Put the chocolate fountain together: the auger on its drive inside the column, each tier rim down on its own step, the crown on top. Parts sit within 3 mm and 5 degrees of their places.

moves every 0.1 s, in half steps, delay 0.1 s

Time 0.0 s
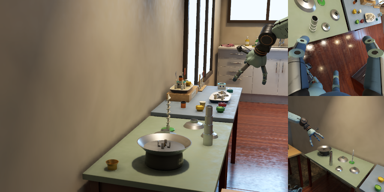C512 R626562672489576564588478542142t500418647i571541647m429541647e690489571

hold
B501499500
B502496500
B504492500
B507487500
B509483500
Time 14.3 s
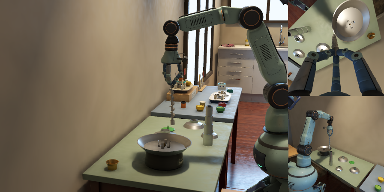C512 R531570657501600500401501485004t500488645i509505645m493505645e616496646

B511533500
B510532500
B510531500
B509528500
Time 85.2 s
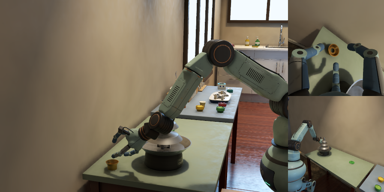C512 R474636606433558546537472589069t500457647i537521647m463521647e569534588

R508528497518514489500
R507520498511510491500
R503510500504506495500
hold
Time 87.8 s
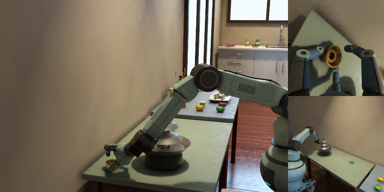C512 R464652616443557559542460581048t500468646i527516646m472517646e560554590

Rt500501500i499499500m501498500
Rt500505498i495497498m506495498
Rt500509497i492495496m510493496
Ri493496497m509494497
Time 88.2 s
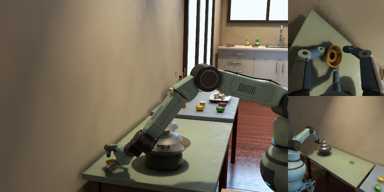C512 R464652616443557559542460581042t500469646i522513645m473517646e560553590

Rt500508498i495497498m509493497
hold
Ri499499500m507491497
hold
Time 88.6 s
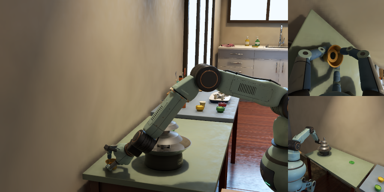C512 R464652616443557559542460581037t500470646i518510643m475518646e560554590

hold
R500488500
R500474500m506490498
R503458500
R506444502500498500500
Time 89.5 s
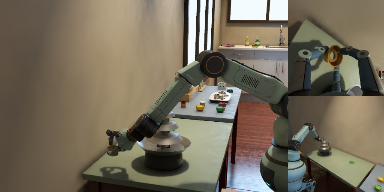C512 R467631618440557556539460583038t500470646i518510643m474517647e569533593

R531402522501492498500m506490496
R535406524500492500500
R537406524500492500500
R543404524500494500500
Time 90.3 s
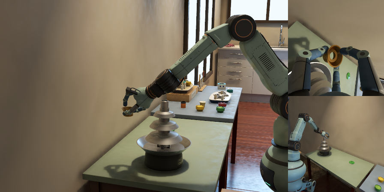C512 R485589628434557548528459587038t500470646i518510643m474517646e601501600

R569428515500494500500
R578436517500494500500
R589452516500492500500
R598470515500492500500
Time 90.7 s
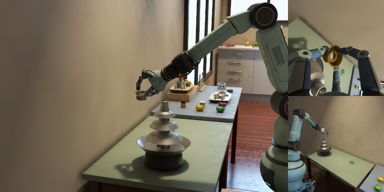C512 R501573631431557545523459588038t500470646i518510643m474516646e622492601

R603490512501492498500
R603506512501494498500
R592514510498494499500
R579518507498494499500
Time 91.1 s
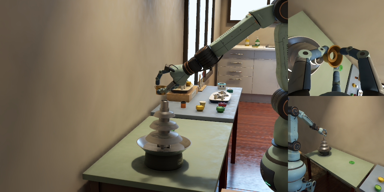C512 R523572634428557540517458589038t500470646i518510643m474516646e643489600

R556514506
R533508505
R513506503
R503504503500498500500
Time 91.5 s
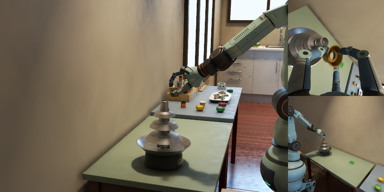C512 R534574635427557539515459590038t500470646i518510643m474516646e650488598

hold
R500500500
hold
Rm506490497
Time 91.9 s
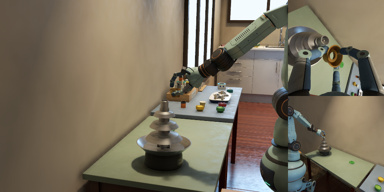C512 R534574636427557538514459590038t500470646i518510643m474516646e650488598

hold
hold
R488502495
R475504492
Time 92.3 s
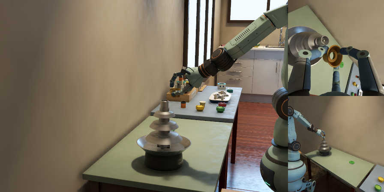C512 R534574636427557538515459590038t500470646i518510643m473516646e649488598

R465506489500500497500
R461506487
R461506487
R464508487
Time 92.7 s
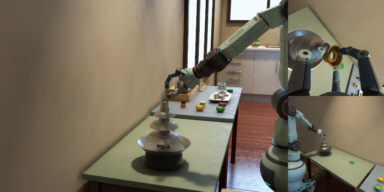C512 R526576633428558538514459590038t500470646i518510643m473516646e641489600

R478510492499500502500
R491512495
R498514499
R500516500
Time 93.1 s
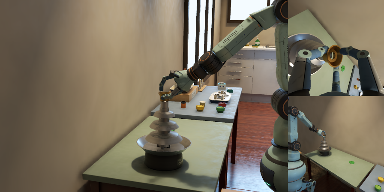C512 R522578631428558538514459590038t500470646i518510643m473516646e636489601

R500518500
R500518500
hold
hold
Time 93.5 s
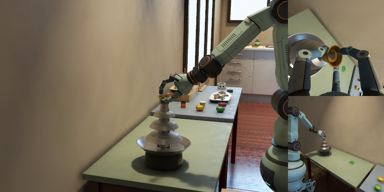C512 R522582631428558538514459590038t500470646i518510643m473516646e634490601

hold
hold
hold
Rt500504499m503495499
Rt500501500m501500500
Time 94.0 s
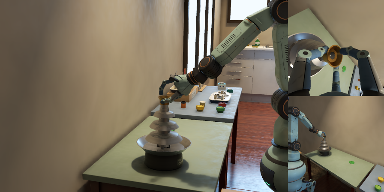C512 R522582631427558538514459590038t500470646i518510643m473516646e634490601

Rt500498500i502501500m498501500
Rt500496500i504502501m497502500
Rt500492500i511506502m493503500
Ri512507502
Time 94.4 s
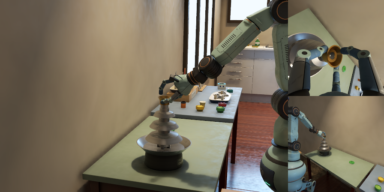C512 R522582631427558538514459590048t500465647i522512644m470519647e634490601

Rt500497500i510506502m497501500
Ri506504502
hold
Ri502502501
Ri501501500
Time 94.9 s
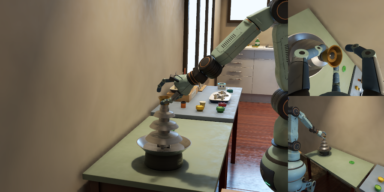C512 R522582631427558538514459590061t500462647i533519647m466520647e634490601

hold
R504496498
R510488495
R518476489
R527464484
R534456482
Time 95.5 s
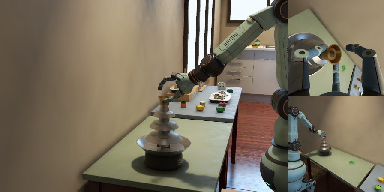C512 R525578629427558538514459590061t500462647i533519647m466520647e641489600

R537454482
R539454479500498503500
R549450474499496510500
R553448472498494514500
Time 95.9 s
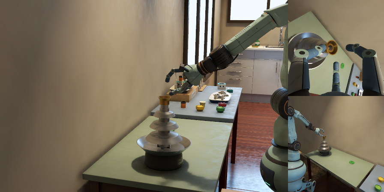C512 R534567625426556537514459590061t500462647i533519647m466520647e659489601

R555450473498492514500
R544460477500492513500
R529472485499496510500
R514486493499498504500
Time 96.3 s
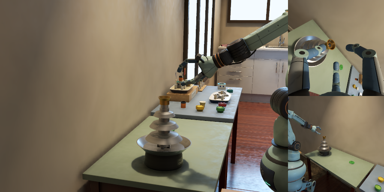C512 R545557620418548532514462591061t500462647i533519647m466520647e676493603

R504496498
hold
hold
R500500500
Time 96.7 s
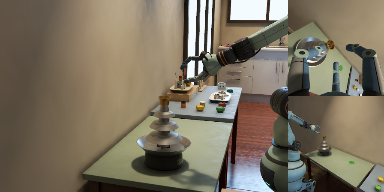C512 R546556619418547531514462592061t500462647i533519647m466520647e678493603

hold
hold
hold
hold
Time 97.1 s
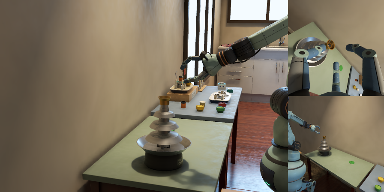C512 R546556619418547532514462592061t500462647i533519647m466520647e678493603

hold
hold
hold
hold
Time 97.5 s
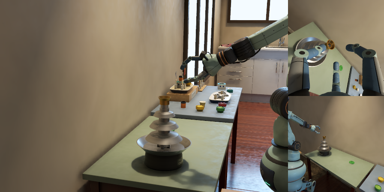C512 R546556619418547532514462592061t500462647i533519647m466520647e678493603

done
